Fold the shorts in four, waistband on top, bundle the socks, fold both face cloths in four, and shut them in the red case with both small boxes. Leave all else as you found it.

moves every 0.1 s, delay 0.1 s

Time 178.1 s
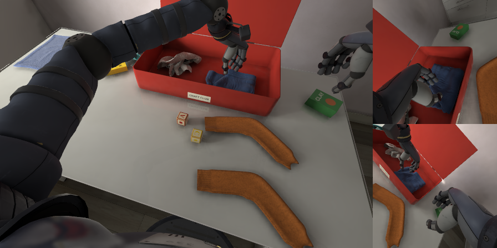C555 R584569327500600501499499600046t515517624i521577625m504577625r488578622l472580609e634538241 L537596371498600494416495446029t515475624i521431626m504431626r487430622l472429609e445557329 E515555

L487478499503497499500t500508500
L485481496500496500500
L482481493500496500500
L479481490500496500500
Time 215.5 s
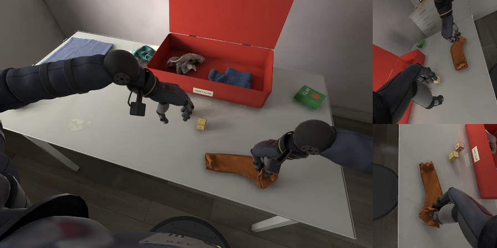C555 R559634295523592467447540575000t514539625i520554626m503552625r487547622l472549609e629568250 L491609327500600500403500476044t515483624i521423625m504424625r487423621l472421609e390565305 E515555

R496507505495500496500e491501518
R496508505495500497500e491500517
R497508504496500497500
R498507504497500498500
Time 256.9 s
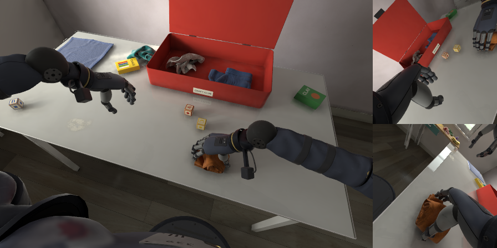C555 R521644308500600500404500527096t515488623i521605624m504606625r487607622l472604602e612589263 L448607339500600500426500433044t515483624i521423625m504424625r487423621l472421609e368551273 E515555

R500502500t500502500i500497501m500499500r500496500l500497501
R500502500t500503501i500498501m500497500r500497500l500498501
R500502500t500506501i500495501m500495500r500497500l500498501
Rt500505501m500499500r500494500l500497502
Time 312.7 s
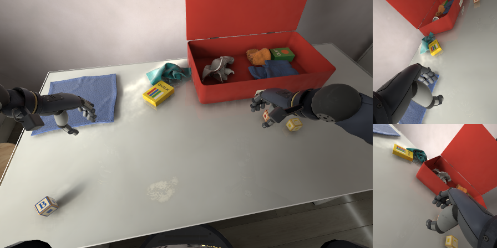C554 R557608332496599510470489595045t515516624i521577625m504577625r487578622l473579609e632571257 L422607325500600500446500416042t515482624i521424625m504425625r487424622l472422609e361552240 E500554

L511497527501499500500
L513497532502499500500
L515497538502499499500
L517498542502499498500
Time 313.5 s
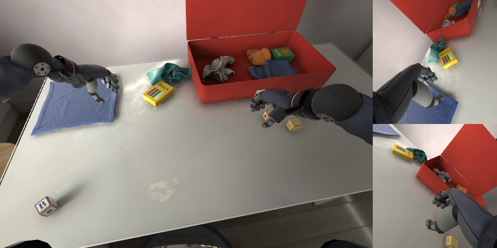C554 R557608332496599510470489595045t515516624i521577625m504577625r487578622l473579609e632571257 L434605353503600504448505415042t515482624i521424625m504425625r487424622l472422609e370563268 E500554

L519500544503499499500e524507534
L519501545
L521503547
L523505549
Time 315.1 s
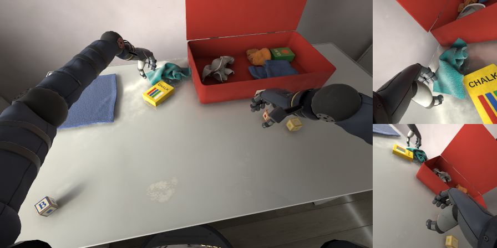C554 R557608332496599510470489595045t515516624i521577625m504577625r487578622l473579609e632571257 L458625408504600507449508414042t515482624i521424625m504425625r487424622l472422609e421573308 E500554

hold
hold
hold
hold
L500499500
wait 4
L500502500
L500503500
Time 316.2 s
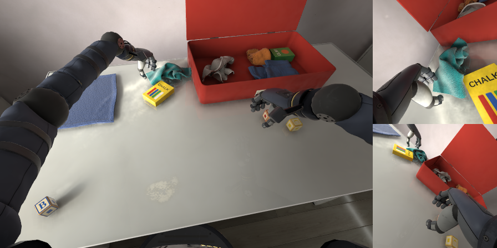C554 R557608332496599510470489595045t515516624i521577625m504577625r487578622l473579609e632571257 L458624408504600507449509414042t515482624i521424625m504425625r487424622l472422609e422573308 E500554

L500504500
L500503500
L500503500
L500503500
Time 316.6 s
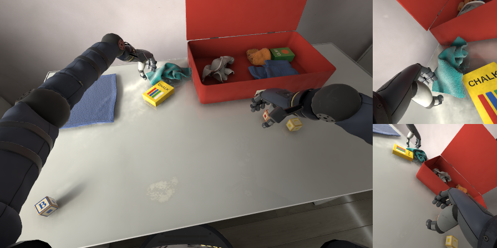C554 R557608332496599510470489595045t515516624i521577625m504577625r487578622l473579609e632571257 L458626408504600507449509414042t515482624i521424625m504425625r487424622l472422609e422573308 E500554

L500504500
L500503500
L500503500
L500503500
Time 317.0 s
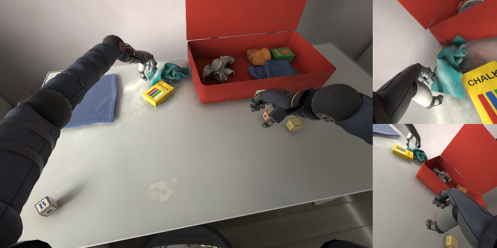C554 R557608332496599510470489595045t515516624i521577625m504577625r487578622l473579609e632571257 L458627408504600507449509414042t515482624i521424625m504425625r487424622l472422609e423574308 E500554

L500503500
L500503500t500497500i500501500m500501500r500506500l500506500
Lt501490498i500505499m500503499
L500503501t501482497i500509499m500505499
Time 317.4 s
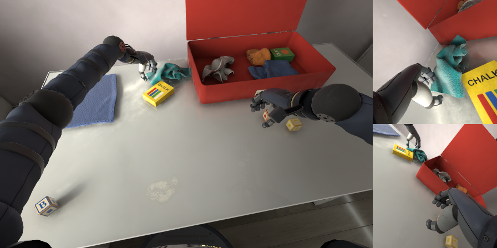C554 R557608333496599510470489595045t515516624i521577625m504577625r487578622l473579609e632571257 L458628408504600508449509414042t515482624i521425625m504425625r487425622l472423609e423574309 E500554

L500503501t502478495i500511498m500506499r500503500l500503500
Lt501483495i500510498m500506499r500503500l500503500
L500502500t501490497i500508498m500506499r500505500l501505500
L500502500t500500501i500503500m500504500r500505500l501505500
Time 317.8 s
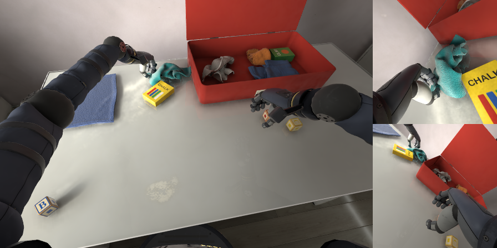C554 R557608332496599510470489595045t515516624i521577625m504577625r487578622l473579609e632571257 L458628408504600508449509414011t516460620i521435623m504432624r487431621l472429609e424574309 E500554

Lt499506503i500500501r500504500l500504500
L500502500t499507503i500499501m500500501r500503500l500503500
L500503500t499506502i500499501m500500501r500503500l500503500
Lt500505502r500503500l500503500
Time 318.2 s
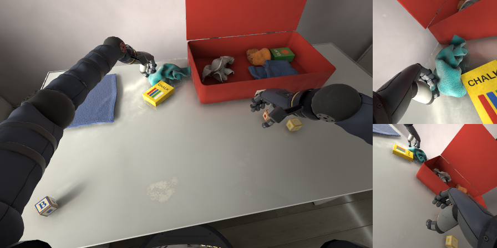C554 R557608333496599510470489595045t515516624i521577625m504577625r487578622l473579609e632571257 L458628409505600508449509414011t516463622i521438624m504436624r487437622l472435609e424574309 E500554

Li500498501
Lt500504501
L500504500t500505501i500497501m500498501r500497500l500497500
Lt500508501i500496501m500497501r500494500l500494500
Li500496501m500496501r500493500l500493500
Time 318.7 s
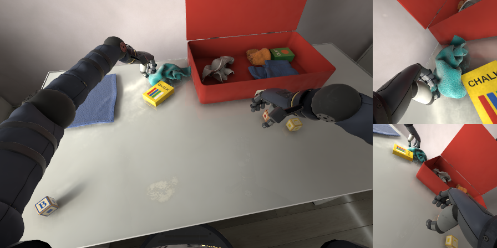C554 R557608333496599510470489595045t515516624i521577625m504577625r487578622l473579609e632571257 L458628409505600508449509414015t515466623i521436625m504436624r487438621l472436609e425574309 E500554

Lt500508502i500496501
Lt500508502m500497501
L499504499t500501501i500501500m500500501r500506500l500506500
Lt500493499i500505499m500503500
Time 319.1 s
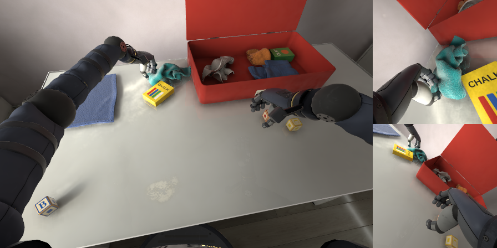C554 R557608333496599510470489595045t515516624i521577625m504577625r487578622l473579609e632571257 L459628409505600508449509414023t515470624i521433626m504433625r487432622l472430609e425574309 E500554

L499504500t501487497i500508498m500505499
Lt501487496i500507498r500503500l500503500
Lt502485494i500509497m500505498r500502500
Lm500504499r500502500l500502500
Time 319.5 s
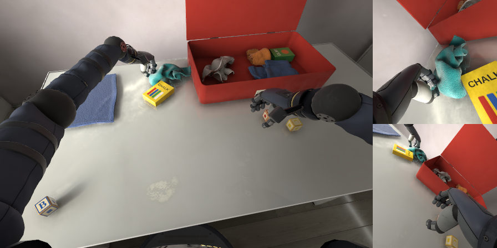C554 R557608332496599510470489595045t515516624i521577625m504577625r487578622l473579609e632571257 L459628409505600508449509414006t516460621i521439624m504437624r487439622l472437609e425574309 E500554

L499503500t501490496i500507498
Lt501490496i499508498m500502500r500501500
L499503500r500501500l500501500
L499504500t501489496i499509498m500502500r500502500l500502500
Lt501488496
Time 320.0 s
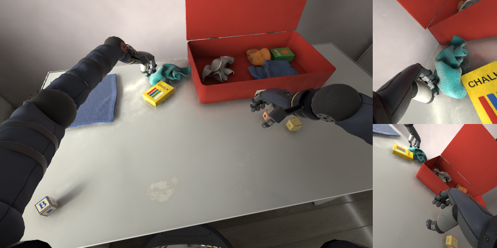C554 R557608333496599510470489595045t515516624i521577625m504577625r487578622l473579609e632571257 L459628409505600508449509414002t516458621i521440624m504441623r487441622l472439609e425574309 E500554

Lm500502500r500502500
Lt501487495i500510497m500502500l500502500
Li500511497m500502500r500502500
L499505501t501487495
Lm500502500l501501500
Lt501486494i499511496r500501500
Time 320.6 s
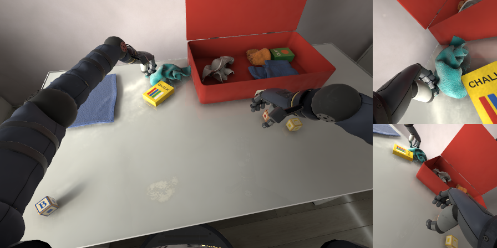C554 R557608333496599510470489595045t515516624i521577625m504577625r487578622l473579609e632571258 L459628410505600508449509414000t516458622i521441625m504444623r487444622l472442609e426574309 E500554

L499505500t501485494i499512496m500502499r500501500l500501500
Ll500501500
Lr500501500
Lt502485494l500501500
L499505500
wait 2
L500499500m500502500
L500496500
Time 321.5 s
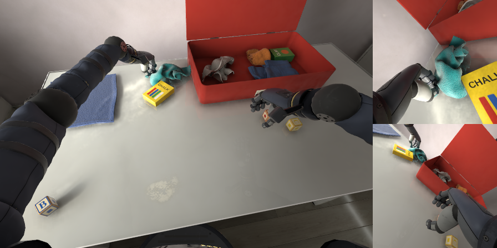C554 R557608333496599510470489595045t515516624i521577625m504577625r487578622l473579609e632571258 L459628409505600508449509414000t516457622i521440625m504445623r487446622l472444609e426574309 E500554

L500490500i500513496r500501500
L500483500t502485494i500514496l500501500
L501476500
L503472499t502484493i499514495m500502499r500501500l500501500
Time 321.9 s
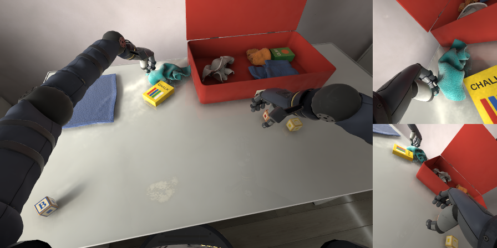C554 R557608332496599510470489595045t515516624i521577625m504577625r487578622l473579609e632571257 L459623409504600508449509414000t516457622i522440626m504446623r487447622l472445609e424572309 E500554

L505468498501501499500l500501500
L507464498501502499500r500501500
L509463496501502499500
L511463495501501499500
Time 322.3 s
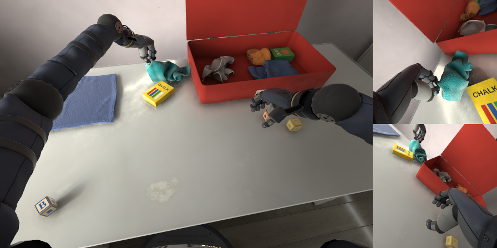C554 R557608332496599510470489595045t515516624i521577625m504577625r487578622l473579609e632571257 L462609408505599509448510415000t516457622i522440626m504447623r487448622l472446609e421568309 E500554

L510464494501501499500e492485500
L510464494502502499500e492484500
L508465493502502499500
L507464492502502499500
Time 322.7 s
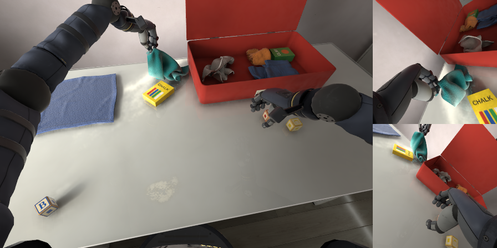C554 R557608332496599510470489595045t515516624i521577625m504577625r487578622l473579609e632571257 L466594406507599511446513417000t516457622i522440626m504447623r487448622l472446609e417562309 E500554

L506464490501502498500
L505464489501502498500
L504464488502503499500
L504465487502503499500
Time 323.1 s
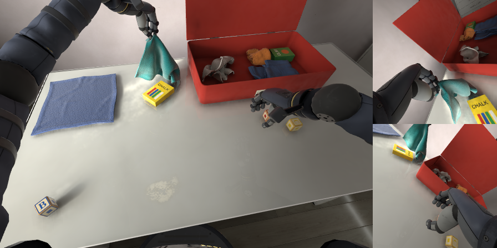C554 R557608332496599510470489595045t515516624i521577625m504577625r487578622l473579609e632571257 L468578402509599513444516419000t516457622i522440626m504447623r487448622l472446609e414557309 E500554

L504468487501502499500
L503472488501501499500t501484493
L502478490501501499500e494488499
L501482492501502499500
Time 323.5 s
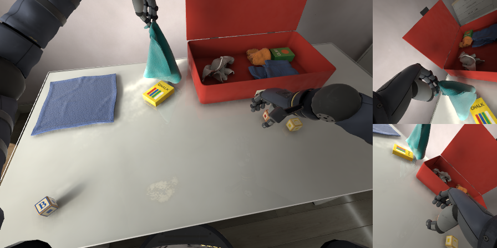C554 R557608332496599510470489595045t515516624i521577625m504577625r487578622l473579609e632571257 L470566397511598515442519421000t516456622i522440626m504447623r487448622l472446609e411552308 E500554

L500486494
L500489495
hold
hold
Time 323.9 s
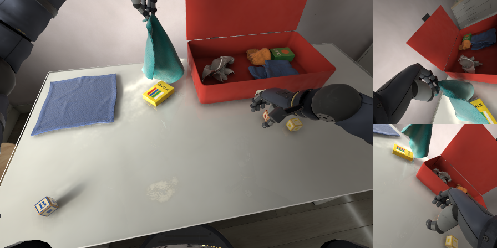C554 R557608332496599510470489595045t515516624i521577625m504577625r487578622l473579609e632571257 L470560394512598516441520422000t516456622i522440626m504447623r487448622l472446609e409549307 E500554

L501500500
hold
hold
hold
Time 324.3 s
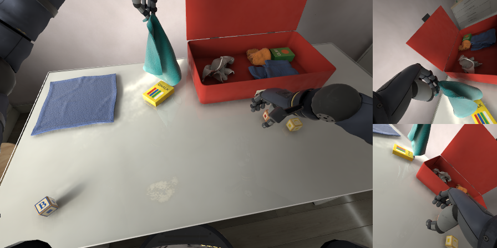C554 R557608332496599510470489595045t515516624i521577625m504577625r487578622l473579609e632571257 L470560394512598516441520421000t516456622i522440626m504447623r487448622l472446609e409549307 E500554

hold
hold
hold
hold
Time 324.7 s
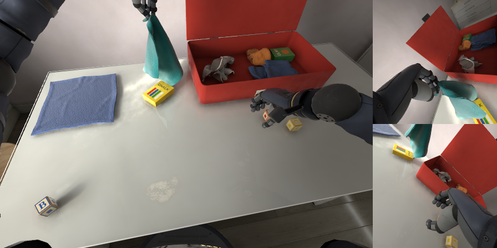C554 R557608332496599510470489595045t515516624i521577625m504577625r487578622l473579609e632571257 L470560394512598516441520422000t516456622i522440626m504447623r487448622l472446609e410549307 E500554

hold
hold
R500499500
R500495500e500496500 L500496500e499497500
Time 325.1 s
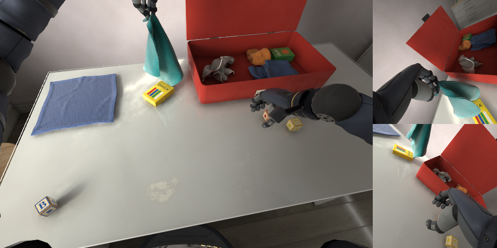C554 R557608332496599510470489595045t515516624i521577625m504577625r487578622l473579609e632571257 L470560394512598516441520422000t516456622i522440626m504447623r487448622l472446609e410549307 E500554

R500489500e500489500 L499489500e499490500
R500483499e500482500 L500482499e499483500
R500477499e500479500 L500477499e500479500
R500472500e500477501 L500472500e501475500
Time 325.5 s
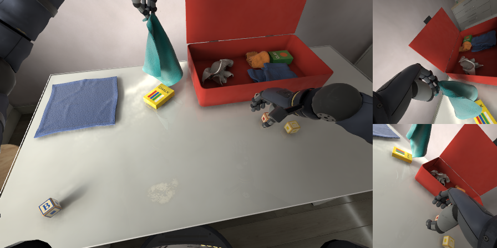C554 R557607332496599510470489595045t515516624i521577625m504577625r487578622l473579609e632572257 L470560394512598516441520422000t516456622i522440626m504447623r487448622l472446609e410550307 E500554

R500474500e500477501 L500474500e500476500
R500478500e500479500 L500478500e499479500
R500479500e500479500 L499478500e499479500
R500479500e500479500 L500478500e500479500
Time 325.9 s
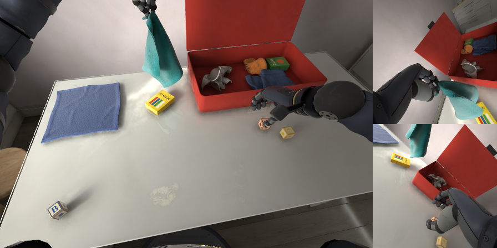C554 R557606332496599510470489595045t515516624i521577625m504577625r487578622l473579609e632572257 L470559394512598516441520422000t516456622i522440626m504447623r487448622l472446609e410549307 E500554

R500479500e500479500 L500479500e499480500
R500479500e500478500 L500479500e499480500
R500479500e500478500 L500479500e499479499
R500479500e500479500 L500480499e499479499
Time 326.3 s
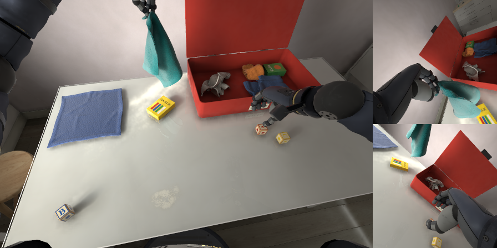C554 R557606332496599510470489595045t515516624i521577625m504577625r487578622l473579609e632570257 L470558394512598516441520422000t516456622i522440626m504447623r487448622l472446609e410548308 E500554

R500480500e500480500 L500479500e499480499
R500482500e500480499 L500482500e499481500
R500488499e500483499 L500488500e498486499
hold
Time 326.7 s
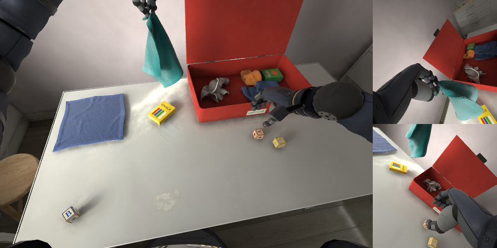C554 R557607333496599510470489595045t515516624i521577625m504577625r487578622l473579609e632572257 L470559394512598516441520422000t516456622i522440626m504447623r487448622l472446609e410549307 E500554

hold
hold
hold
R500499500
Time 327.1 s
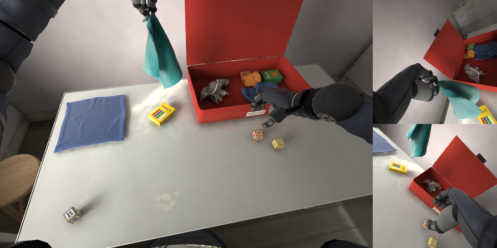C554 R557608332496599510470489595045t515516624i521577625m504577625r487578622l473579609e632570257 L470560394512598516441520421000t516456622i522440626m504447623r487448622l472446609e409549307 E500554

hold
hold
hold
hold
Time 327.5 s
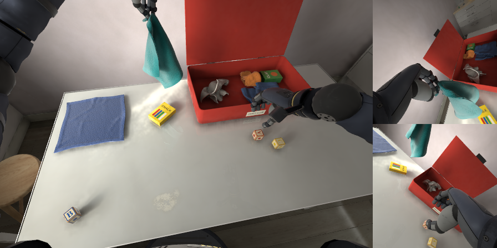C554 R557607332496599510470489595045t515516624i521577625m504577625r487578622l473579609e632570257 L470560394512598516441520422000t516456622i522440626m504447623r487448622l472446609e410549307 E500554

hold
hold
hold
hold
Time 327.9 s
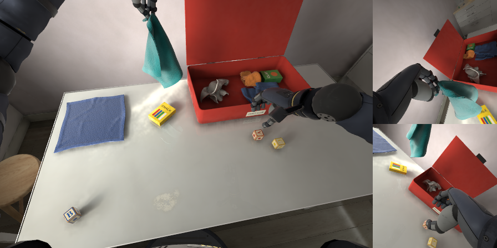C554 R557607332496599510470489595045t515516624i521577625m504577625r487578622l473579609e632570257 L470560394512598516441520422000t516456622i522440626m504447623r487448622l472446609e410549307 E500554

hold
hold
hold
hold
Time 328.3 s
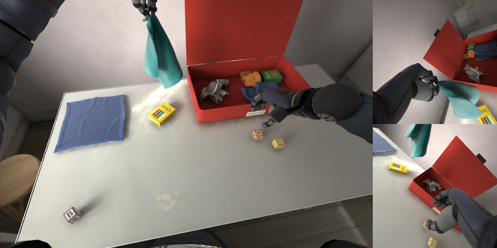C554 R557607332496599510470489595045t515516624i521577625m504577625r487578622l473579609e632570257 L470560394512598516441520422000t516456622i522440626m504447623r487448622l472446609e410549307 E500554

hold
hold
hold
hold
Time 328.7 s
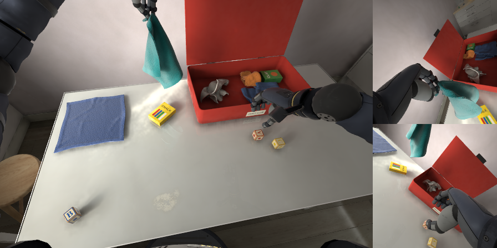C554 R557607332496599510470489595045t515516624i521577625m504577625r487578622l473579609e632570257 L470560394512598516441520422000t516456622i522440626m504447623r487448622l472446609e410549307 E500554

hold
hold
hold
hold
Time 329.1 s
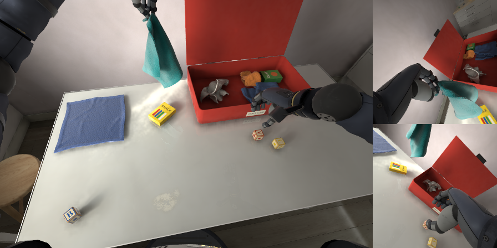C554 R557607332496599510470489595045t515516624i521577625m504577625r487578622l473579609e632570257 L470560394512598516441520422000t516456622i522440626m504447623r487448622l472446609e410549307 E500554

hold
hold
hold
hold
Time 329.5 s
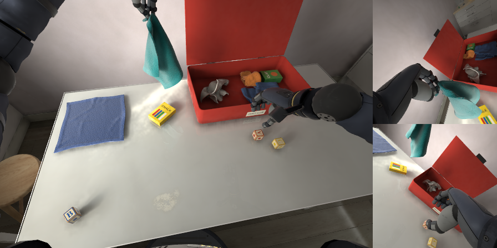C554 R557607332496599510470489595045t515516624i521577625m504577625r487578622l473579609e632570257 L470560394512598516441520422000t516456622i522440626m504447623r487448622l472446609e410549307 E500554

hold
hold
hold
hold
